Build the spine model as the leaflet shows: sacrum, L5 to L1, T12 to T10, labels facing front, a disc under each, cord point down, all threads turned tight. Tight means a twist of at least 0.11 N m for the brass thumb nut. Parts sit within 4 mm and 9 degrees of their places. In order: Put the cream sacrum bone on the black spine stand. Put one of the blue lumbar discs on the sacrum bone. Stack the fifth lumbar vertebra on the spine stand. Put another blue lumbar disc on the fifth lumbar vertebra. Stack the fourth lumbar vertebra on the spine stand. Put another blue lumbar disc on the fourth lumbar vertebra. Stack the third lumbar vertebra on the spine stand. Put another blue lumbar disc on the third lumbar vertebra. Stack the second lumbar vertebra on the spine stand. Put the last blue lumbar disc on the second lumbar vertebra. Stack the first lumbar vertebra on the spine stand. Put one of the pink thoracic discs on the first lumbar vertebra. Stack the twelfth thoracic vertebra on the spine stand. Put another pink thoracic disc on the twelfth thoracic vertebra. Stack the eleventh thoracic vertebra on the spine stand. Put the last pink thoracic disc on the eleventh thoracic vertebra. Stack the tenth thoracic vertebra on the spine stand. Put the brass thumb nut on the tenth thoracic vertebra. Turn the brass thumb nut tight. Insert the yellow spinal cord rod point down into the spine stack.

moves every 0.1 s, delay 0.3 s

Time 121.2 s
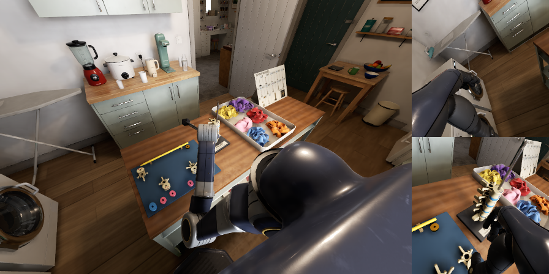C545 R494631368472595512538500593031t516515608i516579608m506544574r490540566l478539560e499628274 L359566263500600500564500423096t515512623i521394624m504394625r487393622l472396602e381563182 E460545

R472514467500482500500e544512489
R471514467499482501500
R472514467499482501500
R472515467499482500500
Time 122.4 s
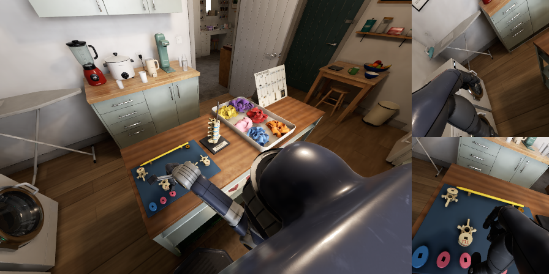C545 R457648325473596489461500592031t516515608i516579608m506544574r490540566l478539560e542636273 L359565263500600500564500423096t515512623i521394624m504394625r487393622l472396602e381563182 E460545

R472519468500484501500
R482520479500490500500
R492519490500496500500
R498512497
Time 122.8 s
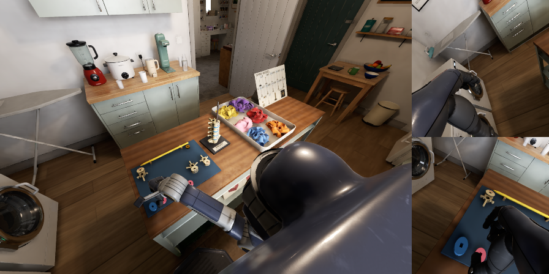C545 R441656308478596481436500577031t516515608i516579608m506544574r490540566l478539560e539636272 L359566263500600500564500423096t515512623i521394624m504394625r487393622l472396602e381563182 E460545

R501505499
hold
hold
R501507500500499500500
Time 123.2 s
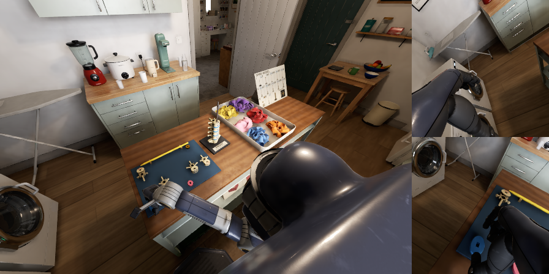C545 R439661305479596480433501574031t516515608i516579608m506544574r490540566l478539560e539636272 L359565263500600500564500423096t515512623i521394624m504394625r487393622l472396602e381563182 E460545

R501514501
R501517501
R501517500
R501513500
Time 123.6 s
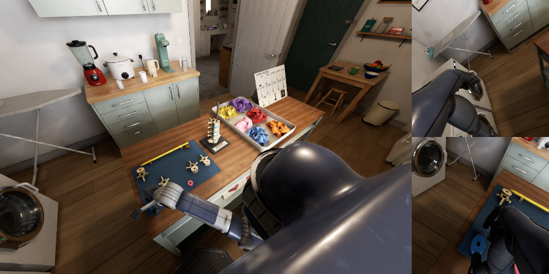C545 R439663305479596480433501574031t516515608i516579608m506544574r490540566l478539560e540636273 L359565263500600500564500423096t515512623i521394624m504394625r487393622l472396602e381563182 E460545

R501509500e505499506
R501505500
hold
hold
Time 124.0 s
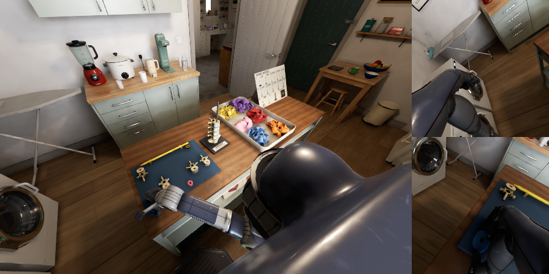C545 R439669306479596480433501574031t516515608i516579608m506544574r490540566l478539560e542636274 L359565263500600500564500423096t515512623i521394624m504394625r487393622l472396602e381563182 E460545

Rt500503499i500496499
Rt501504499i501495499
hold
Rt501506499i501495500
Rt500501500i500499500
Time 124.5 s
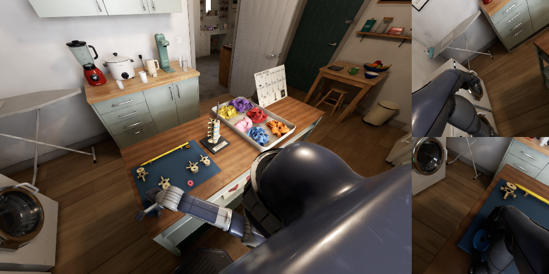C545 R439670306479596480433501574031t516515608i516578608m506544574r490540566l478539560e542636275 L359566263500600500564500423096t515512623i521394624m504394625r487393622l472396602e381563182 E460545

Rt500503499i500496499m500500498r500500499l500500499
Rt500506499i501493498m500500497r500500497l501500497
Rt500508498i501492497m500500497
Ri501492497m500500497r500500497l501501497
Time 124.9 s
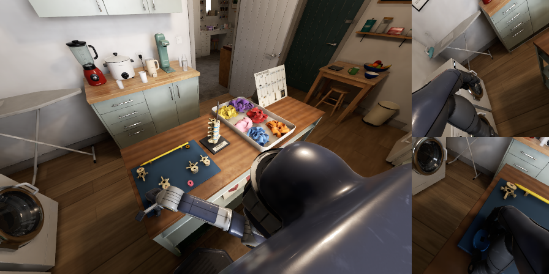C545 R439670306479596480433501574025t517519607i517574608m506544574r490540566l478539560e543636275 L359566263500600500564500423096t515512623i521394624m504394625r487393622l472396602e381563182 E460545

Rt501508498m500500497r500500497l501500497
Rm500500497
R501495499m500500497r500500497l500500498
R501488500
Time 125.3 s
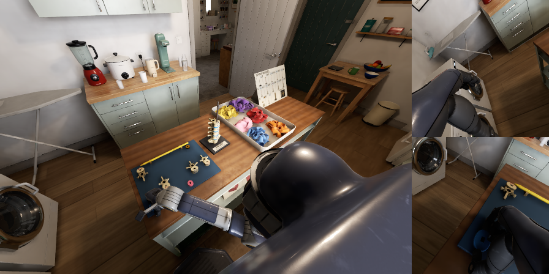C545 R439670306479596480433501574024t516519606i517573607m506544571r490540562l479540556e543636275 L359566263500600500564500423096t515512623i521394624m504394625r487393622l472396602e381563182 E460545

R503480503500501501500t500508498m500500497r500500497l500500498
R507474507500503500500
R516471517500507500500m500500497r499501498l500501498
R525471527500512500500
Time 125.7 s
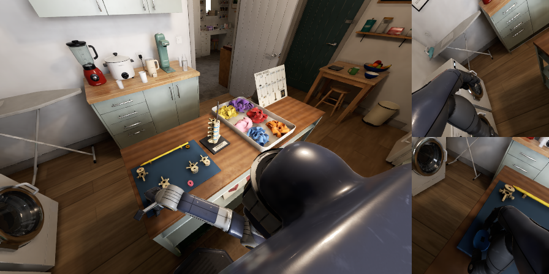C545 R439665306478595480433500574024t517520606i517573607m506544567r491540559l479540554e542636274 L359566263500600500564500423096t515512623i521394624m504394625r487393622l472396602e381563182 E460545

R530473533500515500500
R531474535500517500500m500501498r500501499l500501499
R531475535500517500500
R531475534500517499500
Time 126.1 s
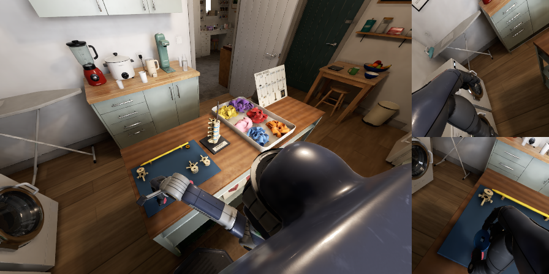C545 R448652317475595484446500584024t517520606i517573607m506544564r490541557l479541552e541636273 L359566263500600500564500423096t515512623i521394624m504394625r487393622l472396602e381563182 E460545

R531475535500517499500r500502499
R530475535500517500500e451496481
R530476534500518500500e443492485
R530476534500518499500
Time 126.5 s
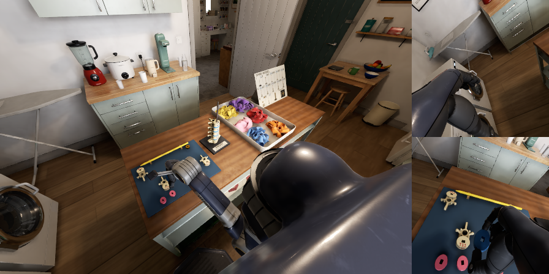C545 R462641333472595491470501595024t517520606i517573607m506545562r490542556l478541551e531636268 L359566263500600500564500423096t515512623i521394624m504394625r487393622l472396602e381563182 E460545

R531475535501518499500
R530475535501518500500
R530475535501518500500
R530475534500518499500
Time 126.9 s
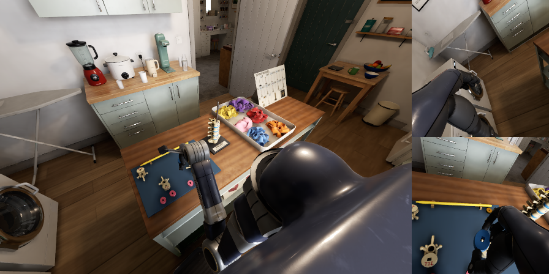C545 R473631346470595497493501600024t517520606i517573607m506545562r490543556l478541551e513633264 L359566263500600500564500423096t515512623i521394624m504394625r487393622l472396602e381563182 E460545

R530475534500518499500
R530475534501518500500
R530475535501518500500e475473536
R530475535501518500500e479471537
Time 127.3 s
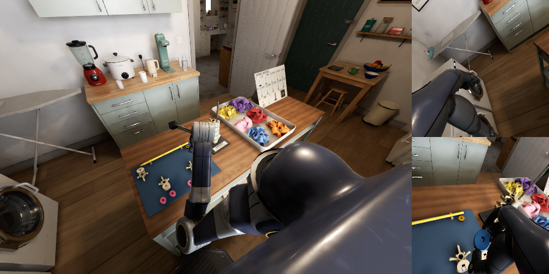C545 R488618363471596506523501597024t517520606i517573607m506545562r490543556l478541551e489621278 L359566263500600500564500423096t515512623i521394624m504394625r487393622l472396602e381563182 E460545

R530475535501518500500
R530476534500518500500
R530475534500517500500
R530475535501517500500
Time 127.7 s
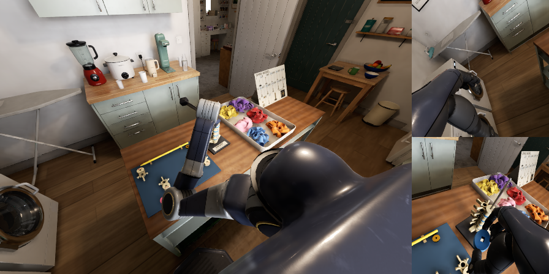C545 R501607379474596514549501587024t517520606i517573607m506545562r490543556l478541551e480609295 L360566263500600500564500423096t515512623i521394624m504394625r487393622l472396602e381563182 E460545

R530476534501516499500
R528477532501515499500
R522482525501512500500
R515488516501508500500
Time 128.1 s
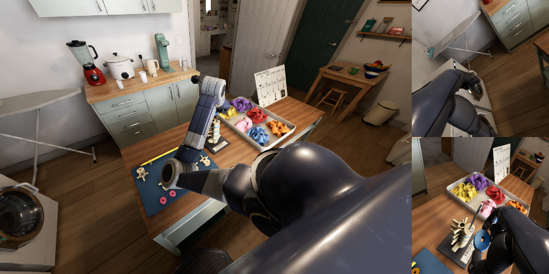C545 R512597393478596519567501574024t517520606i517573607m506545562r490543556l478541551e479600308 L360566263500600500564500423096t515512623i521394624m504394625r487393622l472396602e381563182 E460545

R508494507
R503498502500501500500
hold
hold
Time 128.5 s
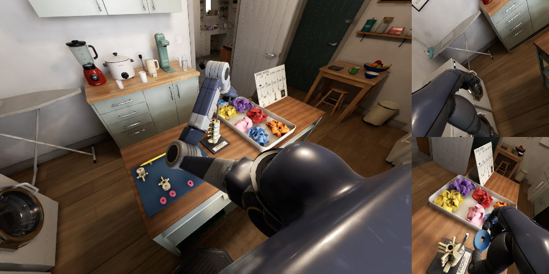C545 R521590403482596523578500563024t517520606i517573607m506545562r490543556l478541551e483591320 L360566263500600500564500423096t515512623i521394624m504394625r487393622l472396602e381563181 E460545

R495502506
R490502512500499500500
R490504513
R492507510
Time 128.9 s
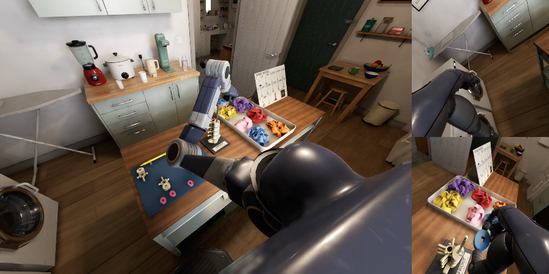C545 R520590404482596522578500563024t517520606i517573607m506545562r490543556l478541551e483590321 L360566263500600500564500423096t515512623i521394624m504394625r487393622l472396602e381563182 E460545

R496508505
R500507501t499508498
hold
R501502499
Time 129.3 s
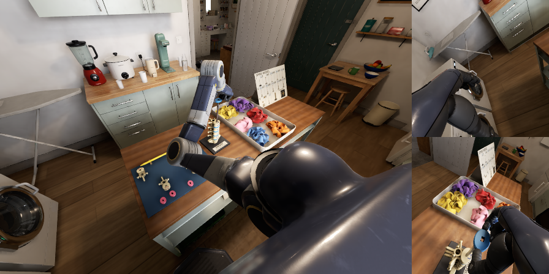C545 R516592409482596522577500564024t517520606i517573607m506545562r490543556l478541551e483590321 L360566263500600500564500423096t515512623i521394624m504394625r487393622l472396602e381563181 E460545

hold
hold
R501505499e498500498
R501510499
R501512499
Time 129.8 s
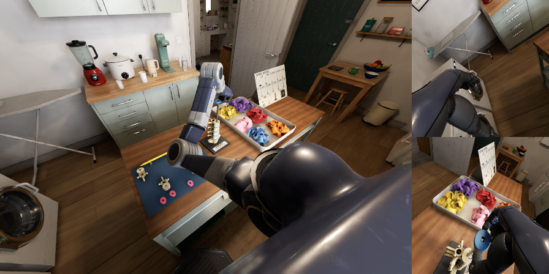C545 R516593409482596522577500564024t516520606i516573607m506545562r490543556l478541551e483591321 L360566263500600500564500423096t515512623i521394624m504394625r487393622l472396602e381563182 E460545

R501513499
R501521499
R501530500
R501541500
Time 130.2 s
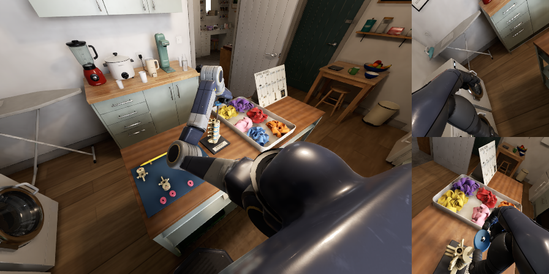C545 R516597409481596522577500564024t516520606i516573607m506545562r490543556l478541551e483593319 L360566263500600500564500423096t515512623i521394624m504394625r487393622l472396602e381563182 E460545

R501547499
R501544499
R501535499e504515488
R501522499
